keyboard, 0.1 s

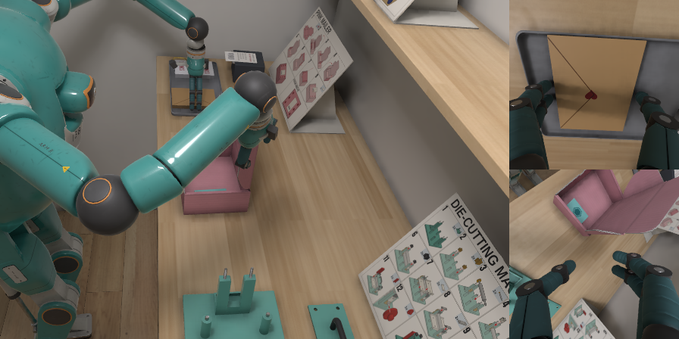R 81 624 859, 11 86 50, 41 -50 77, 53, tips 0 -36 145, 12 35 147, -12 34 146. L -91 881 1483, 2 100 0, -15 1 99, 123, tips 0 71 145, 12 -69 146, -12 -70 147. Base. Camera 1723, 8 62 78, 99 -13 0

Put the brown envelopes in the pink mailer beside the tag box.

-
